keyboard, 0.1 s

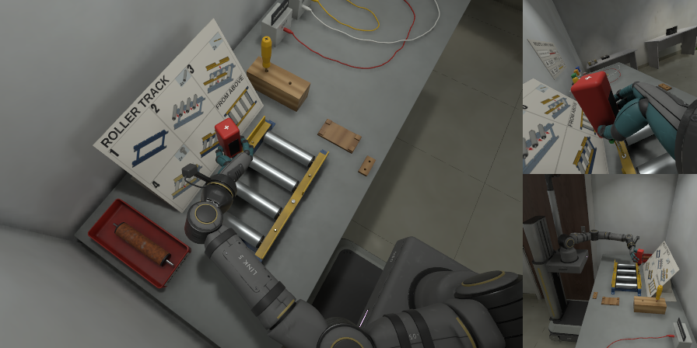R -75 617 307, -34 46 82, 93 1 37, 37, tips 7 17 103, 17 66 107, -2 67 109. Base. Camera 813, 0 94 35, 100 0 0

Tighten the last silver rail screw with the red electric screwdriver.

> r2 x15
